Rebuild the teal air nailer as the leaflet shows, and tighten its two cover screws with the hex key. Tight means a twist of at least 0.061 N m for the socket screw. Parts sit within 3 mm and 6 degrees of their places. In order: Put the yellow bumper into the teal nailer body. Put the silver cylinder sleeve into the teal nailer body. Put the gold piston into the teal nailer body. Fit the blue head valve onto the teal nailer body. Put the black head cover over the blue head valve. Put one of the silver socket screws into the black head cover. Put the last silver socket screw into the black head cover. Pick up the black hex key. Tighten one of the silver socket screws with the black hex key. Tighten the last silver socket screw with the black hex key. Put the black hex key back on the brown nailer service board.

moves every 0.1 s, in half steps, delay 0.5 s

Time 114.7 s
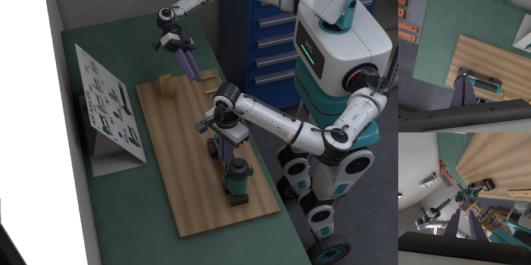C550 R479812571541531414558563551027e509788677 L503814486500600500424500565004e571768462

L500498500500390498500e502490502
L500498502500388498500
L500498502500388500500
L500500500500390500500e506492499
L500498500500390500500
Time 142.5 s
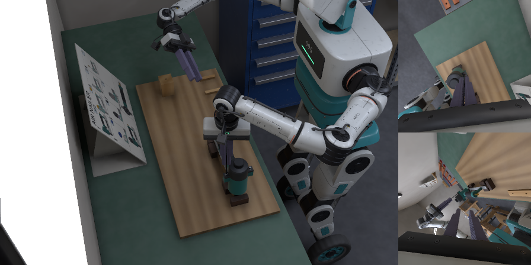C550 R479812571541531414558563551027e509788677 L503817486500600500401500513004e571768461

L498502500500556500500e502500500
L500502500502556500500
L500502500502552502500
L500502500500534502500
hold
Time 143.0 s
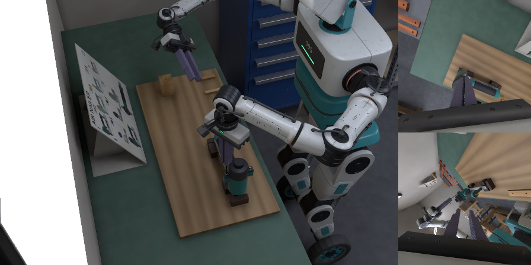C550 R479812571541531414558563551027e509788677 L503817486500600499428501570004e571769461

hold
L500502500502478500500
L500500500502458500500
L500494500500460500500
L500486500500472500500
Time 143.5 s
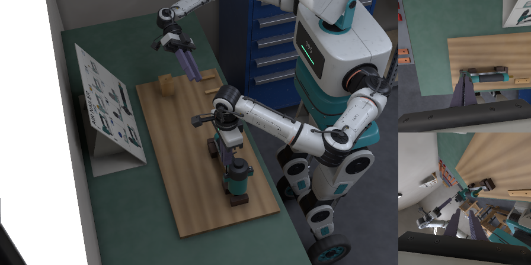C550 R479812571541531414558563551027e509789677 L503817486500600499466501594004e571769461

L500482500500474500500e500484504
L500482500500466500500
L500474500500444500500
L502466500500424500500
L504462502500414500500e503460510
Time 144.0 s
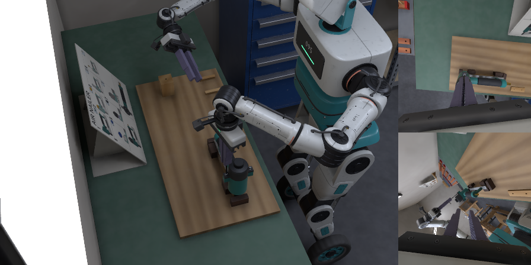C550 R479812571541531414558563551027e509789677 L503817486500600500447500585004e571769461

L504462504500410500500e509456509
L506460503500408500500e507466509
L510462503500406500500e505476508
L514462503500406498500e513468507
L519464504500408498500e519460508
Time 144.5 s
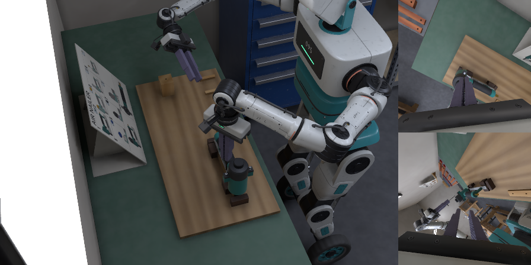C550 R479812571541531414558563551027e509789677 L503810486500600500415500553004e571765463

L525472508500408500500e522468502
L529480511500406500500e526480495
L533492511500406500500e527488491
L535504511500406498500e529494489
L533516511502406498500e529498487
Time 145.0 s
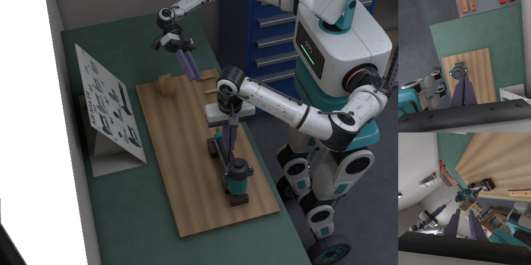C550 R479812571541531414558563551027e509788677 L506799487500600500405500469004e573756465

L531524509502408500500e529498487
L525530508500408500500
L521532508500406500500
L517534506502406500500
L515536505502408500500e517500492
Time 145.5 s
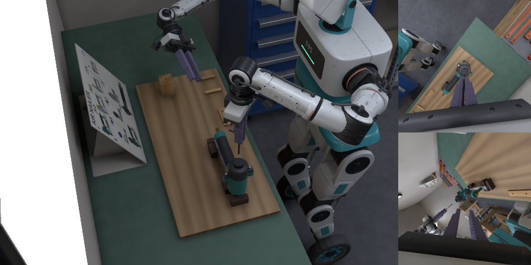C550 R479812571541531414558563551027e509789676 L514796489500600500463500407004e581750463

L510538503500410500500e514498497
L506534501500416500500e510500497
L504526500500436500500e503510494
L502518500500456500500
L500510500502478500500
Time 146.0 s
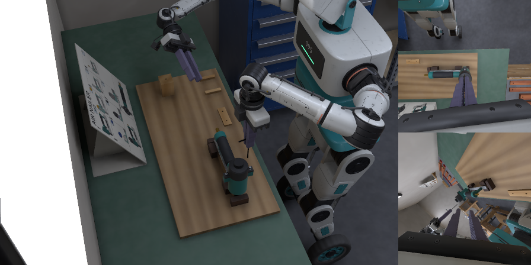C550 R479812571541531414558563551027e509789677 L520804492500600500548500412004e587751460

hold
L500498500500500500500
hold
L500502500
L500510500500502500500
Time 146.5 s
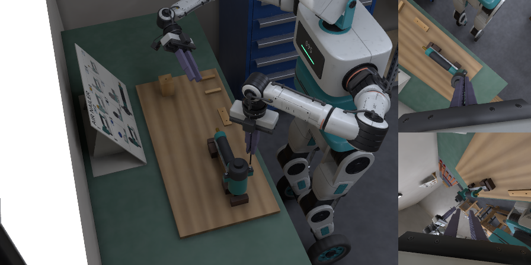C550 R479812571541531414558563551027e509788677 L522812492500600500592500461004e589752459

L500518500498506500500
L500518500
L500514500500508500500
L500508500502546500500
L502504500500586500500e499512494
